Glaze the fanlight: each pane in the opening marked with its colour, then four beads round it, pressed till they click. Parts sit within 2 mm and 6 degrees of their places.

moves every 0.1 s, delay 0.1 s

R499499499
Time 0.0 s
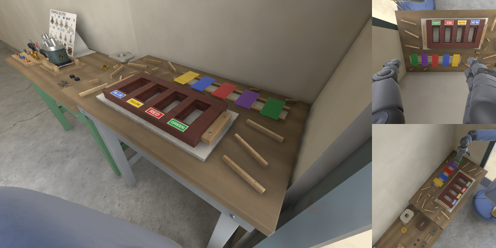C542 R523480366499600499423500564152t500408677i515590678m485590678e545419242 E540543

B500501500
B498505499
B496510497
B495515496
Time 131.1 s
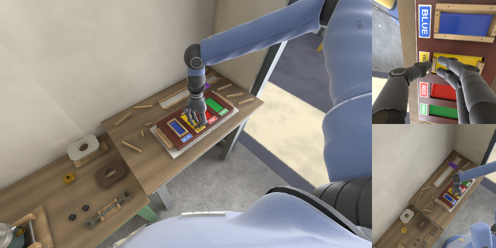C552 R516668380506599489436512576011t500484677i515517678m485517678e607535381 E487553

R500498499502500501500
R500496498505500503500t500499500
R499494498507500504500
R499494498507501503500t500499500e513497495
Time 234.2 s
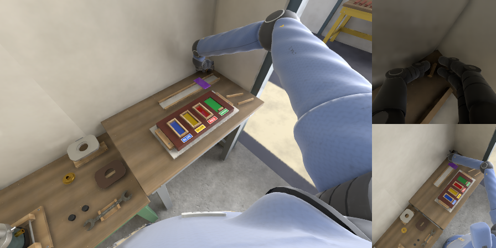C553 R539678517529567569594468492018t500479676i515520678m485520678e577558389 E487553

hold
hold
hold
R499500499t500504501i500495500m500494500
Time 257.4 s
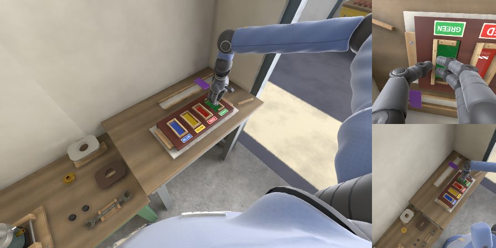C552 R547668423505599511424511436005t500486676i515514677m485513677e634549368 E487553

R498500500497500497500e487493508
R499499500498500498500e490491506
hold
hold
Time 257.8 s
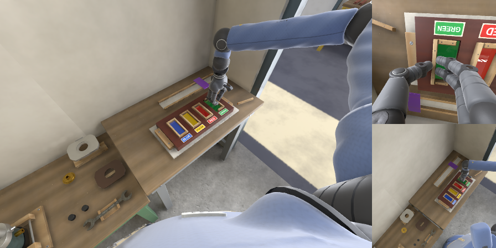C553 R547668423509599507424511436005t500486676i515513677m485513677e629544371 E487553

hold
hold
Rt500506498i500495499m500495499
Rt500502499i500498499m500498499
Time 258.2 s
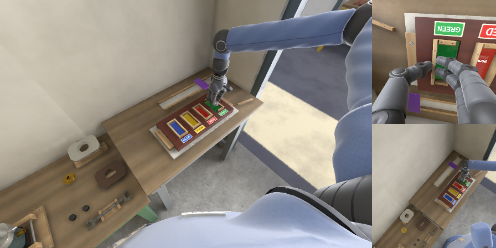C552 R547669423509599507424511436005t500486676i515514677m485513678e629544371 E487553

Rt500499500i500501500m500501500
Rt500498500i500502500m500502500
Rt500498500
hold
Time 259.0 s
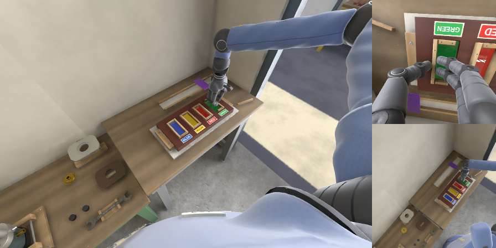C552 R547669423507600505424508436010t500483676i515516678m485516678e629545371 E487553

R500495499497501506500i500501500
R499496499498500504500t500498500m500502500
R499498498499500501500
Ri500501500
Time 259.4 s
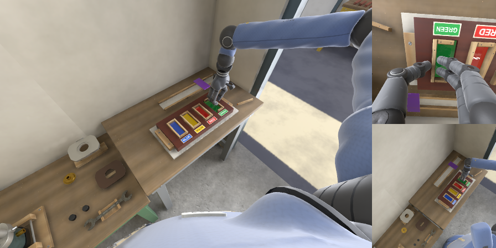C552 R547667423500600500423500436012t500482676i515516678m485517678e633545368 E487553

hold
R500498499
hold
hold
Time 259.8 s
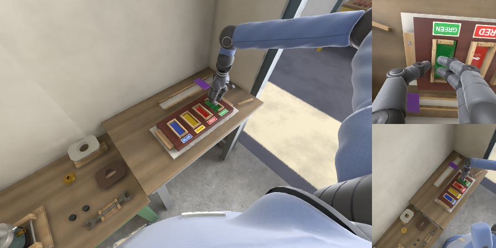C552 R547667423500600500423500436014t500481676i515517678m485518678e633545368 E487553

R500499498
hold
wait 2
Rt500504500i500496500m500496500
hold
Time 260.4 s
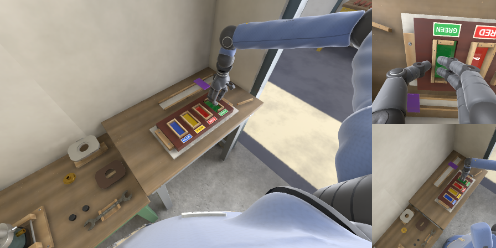C552 R547668423500600500423500436014t500481676i515517678m485518678e633545368 E487553

Ri500496500m500496500
Rt500504500i500496500m500495500
Ri500496500m500495500
Rt500504500i500496500m500495500
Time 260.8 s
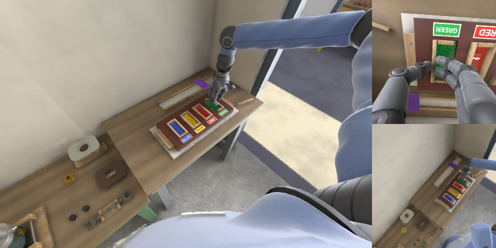C552 R547668423500600500423500436005t500485676i515513678m485513678e633545368 E487553

Rt500504500i500496500m500495500
Ri500496500
Rt500503498i500497498m500497498
R500499499i500498498m500497498
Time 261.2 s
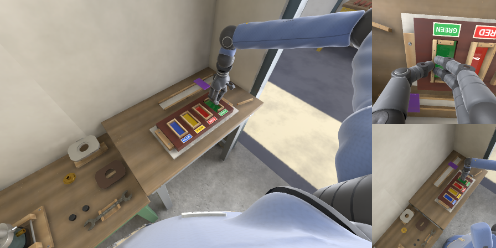C552 R547668423500600500423500436000t500489676i515509678m485509679e633545368 E487553

R500500499t500504498i500496498m500496498
R500501499i500497500
R500503499t500503500
R500507499
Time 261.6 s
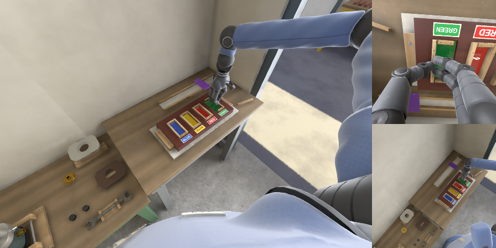C552 R547668423500600500423500436000t500491675i515507677m485507677e634545368 E487553

R500510499
R500513498
R500515498
hold
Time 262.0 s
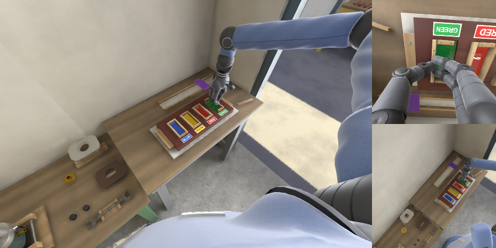C552 R547668424500600501423501436000t500492675i515507677m485507677e633546370 E487553

hold
R500508498t500500501i500499500m500499500
R502500499499499500500t500494502i500505501m500505501
R511491500499497500500t500488502i500512501m500511501
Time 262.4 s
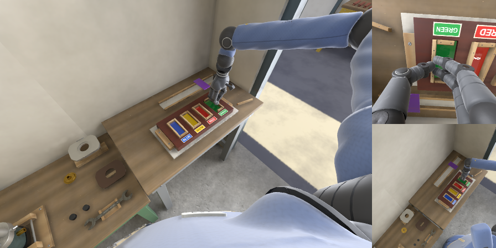C552 R547668424500600500423500436000t500492675i515508677m485508677e633546369 E487553

R522482502500493500500t500486502i500513501m500513501e513483490
R535481504502481499500i500510500m500510500e521479484
R544486505503468498500i500505500m500506500e523486482
R546493506504462498500i500501500m500502500e525494480
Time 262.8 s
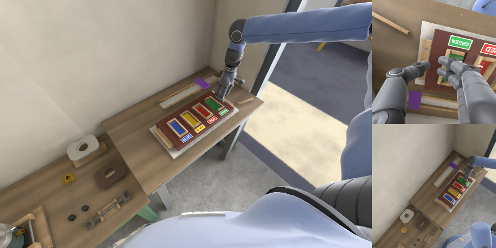C553 R559661425501600502438502421019t500479677i515520678m485520678e639539364 E487553

R544497507504460498500e525495479
R543500506504460498500m500499500
R540499507504462499500
R540499506504463500500
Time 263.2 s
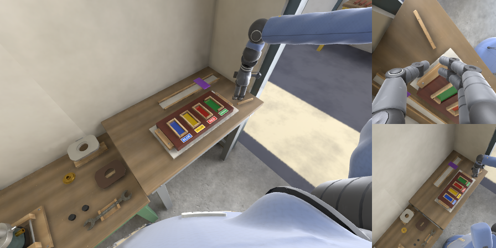C552 R578661429500600507493507401021t500478677i515521678m485521678e651537354 E487553

R539501506504467500500
R537506506503474500500e517502482
R527509506502483500500e509502490
R513510503501492500500e504505496
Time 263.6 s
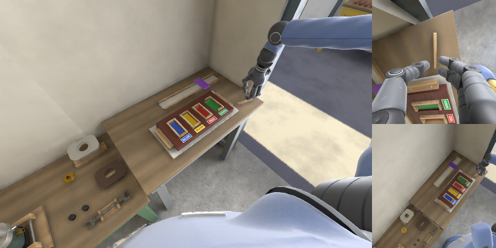C552 R594663433495599511536512407020t500478677i515521678m485521678e660537345 E487553

R504508501
R500503500
hold
hold
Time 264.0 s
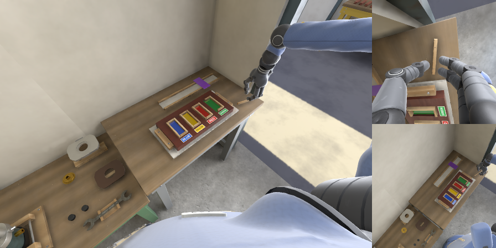C552 R597666433495599511540512409020t500478677i515521678m485521678e661538343 E487553

hold
hold
hold
R498499499
R497498499
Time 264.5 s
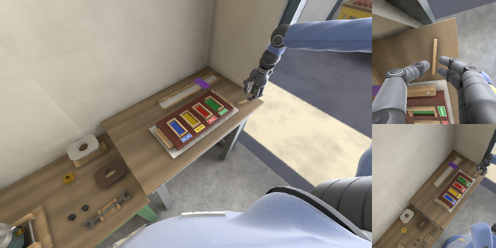C552 R597666434495599511540512409020t500478677i515521678m485521678e661538343 E487553

R498498499
hold
hold
R499504500
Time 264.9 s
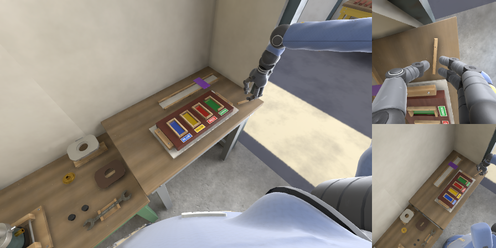C552 R596666434495599511540512409020t500478677i515521678m485521678e661538344 E487553

R499511501
R499518502501499500500
R499521502
R499519500
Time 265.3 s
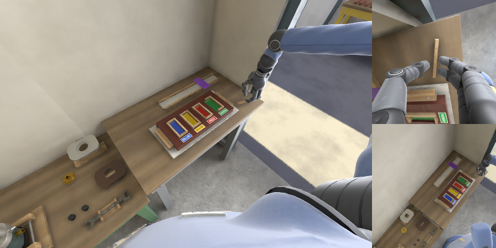C552 R596672435495599511541512409020t500478677i515521678m485520678e660540345 E487553

R499514499
R499509499
R499504498
R499501498
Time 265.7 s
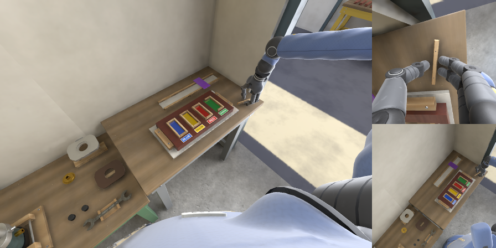C552 R596678435495599511541513409020t500478677i515520678m485520678e659543347 E487553

hold
Ri500502501m500501501
hold
Rt500505500i500498501m500498501
Ri500496501m500496501
Rt500505500
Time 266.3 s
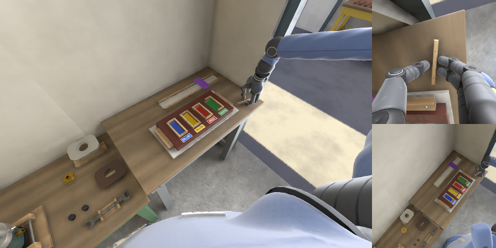C552 R596678435495599511541512409018t500479677i515519678m485519678e659543347 E487553

Rt500505500i500495500m500495500
R499500500t500505500i500495500m500495500
Rt500505500i500495500m500495500
Rt500502499i500499500m500499500
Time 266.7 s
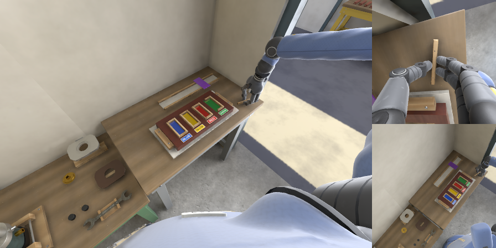C552 R596679435495599511541512409008t500484677i515514678m485514678e659543347 E487553

Rt500506497i500497498m500497498
Rt500509495i500494497m500494497
Rt500510495i500493497m500493497
R499498499
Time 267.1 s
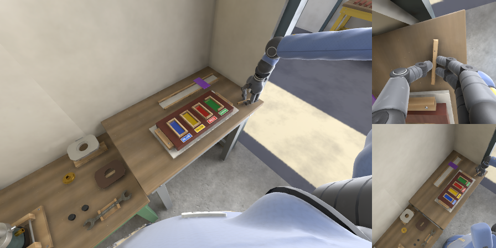C552 R596679435495599511541512409006t500486677i515514678m485514678e659543347 E487553

R499493498
R500484498t500509497
R500471497500499500500e503489496
R497463495500496500500
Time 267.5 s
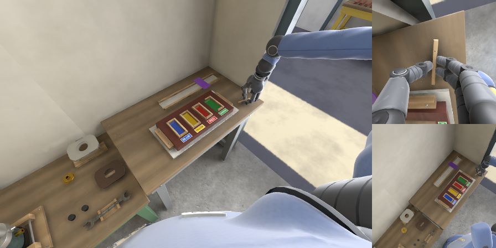C552 R596676435495599512541513410005t500486676i515514678m485514678e660542346 E487553

R484464492500487500500
R472471489499476499500
R459480487499462499500e487489513
R450489485500452499500e480487519
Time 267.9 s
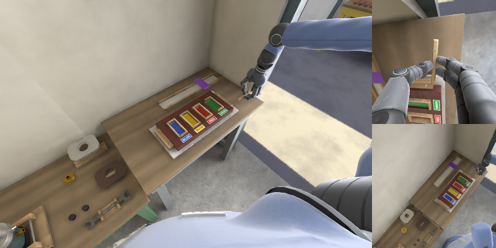C552 R590663432493599510558513419005t500486677i515514678m485514678e660537345 E487553

R447496484500449500500e477489522
R447497483499448500500e473491525
R447498483499448500500e469490527
R447499483500449500500e463489529
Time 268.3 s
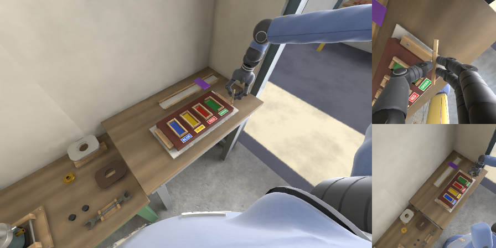C552 R565660424489599501599511490005t500486677i515514678m485514678e647530357 E487553

R448498484500451500500e460488529
R450498485500455500500e460489527
R458501486500469500500e466495522
R468504489500483500500e475500516
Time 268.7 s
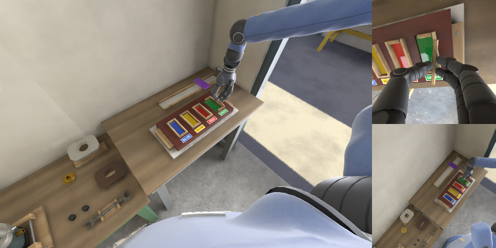C552 R546660418490599494586511551005t500486677i515514678m485514678e634525366 E487553

R483507493500493501500
R494508497500498501500
R499505499
R499501499
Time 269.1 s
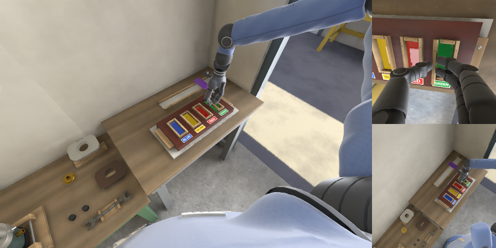C552 R538664415491599493576511564005t500486677i515514678m485514678e627526370 E487553

hold
hold
R500500500497500500500
R501502501494500499500
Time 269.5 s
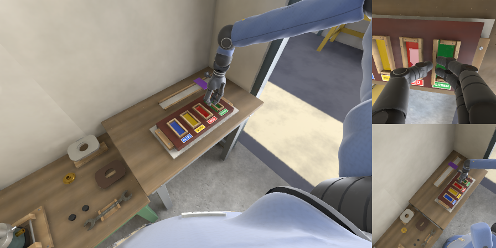C552 R538664415491599492576512564005t500486677i515514678m485514678e627526370 E487553

R500504501494500499500
R499504500496500498500
R500504499
R500504499
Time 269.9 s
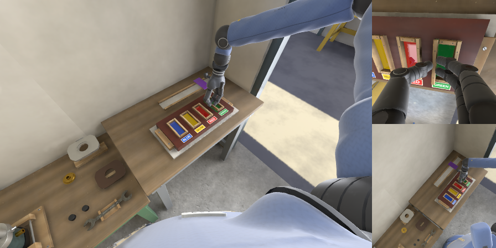C553 R538667416493599485577515562005t500486677i515514678m485514678e623527373 E487553

R499502500
R498500500502500501500
R499500499503500502500
R500501498504500503500
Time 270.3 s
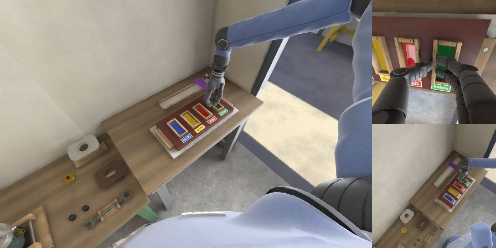C552 R538668416492599486576515563005t500486677i515514678m485514678e623528373 E487553

R500501498503500503500
R500500498502500502500
hold
hold
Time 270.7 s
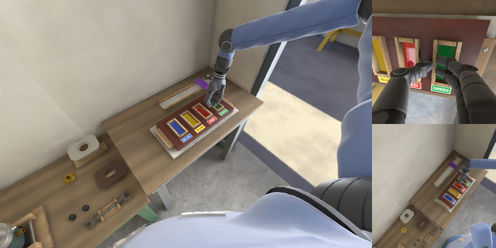C552 R538669416489599490576515563005t500486677i515514678m485514678e627530371 E487553

Rt500507497i500494498m500495498
Rt500502499i500498499m500498499
Rt500499500i500501500m500501500
Rt500498500i500502500m500502500
Rt500497500i500503500m500503500
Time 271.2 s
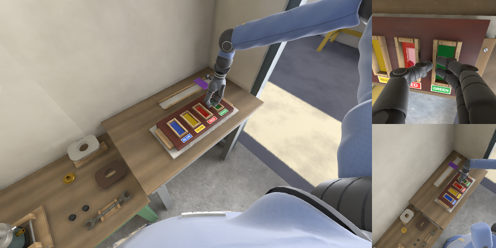C552 R538669416489599490576515563007t500485677i515514678m485514678e627530371 E487553

hold
Ri500501500m500501500
Rt500498500
R499498498501500499500
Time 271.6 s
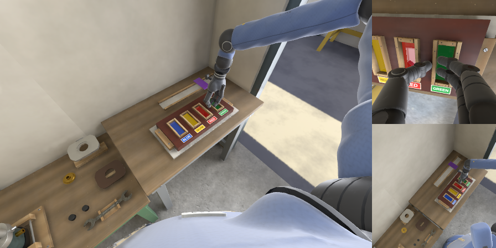C552 R538669416489599490576515563011t500483676i515517678m485517678e627530371 E487553

R499496498504500496500
R499493498506500494500t500499500
R498493498506500493500
R498495498506500493500
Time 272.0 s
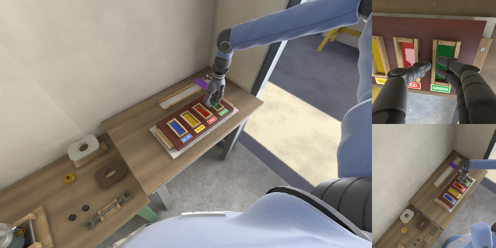C552 R538668416493600495577509564013t500482676i515517678m485517678e626528371 E487553

hold
R500498499501500498500
Ri500501500
hold
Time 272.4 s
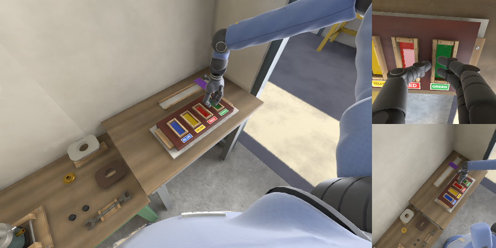C552 R538667416500600500577500564013t500481676i515517678m485517678e623526373 E487553

Rt500504500i500496500m500497500
Rm500496500
Rt500504500m500496500
Rt500504500i500495500m500496500
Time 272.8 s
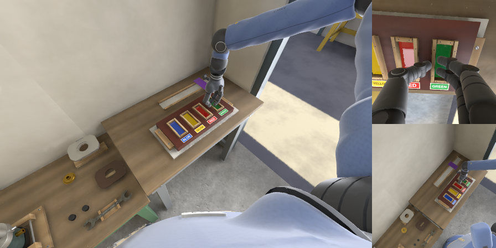C552 R538667416500600500577500564009t500484676i515515678m485515678e622526373 E487553

Rt500504500i500496500m500496500
Rt500504500i500495500m500496500
Rt500504500i500495500m500496500
R499499499t500503499i500498499m500498499
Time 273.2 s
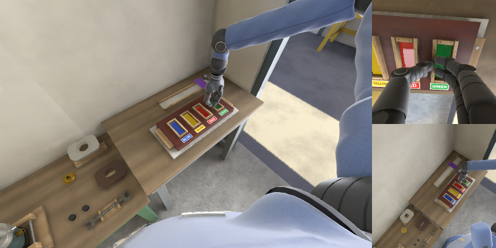C552 R538667416500600500577500564000t500488677i515510678m485511678e622526373 E487553

R499501499t500504498i500498499m500498499
R500505498t500506498i500496499m500497499
R500508498t500505498i500496499
R500510499
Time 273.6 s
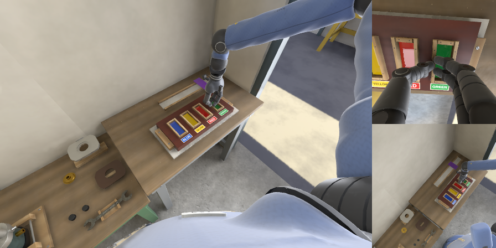C552 R538667416500600500577500564000t500490676i515509678m485509677e622526373 E487553

R500513499
R500513499
hold
hold
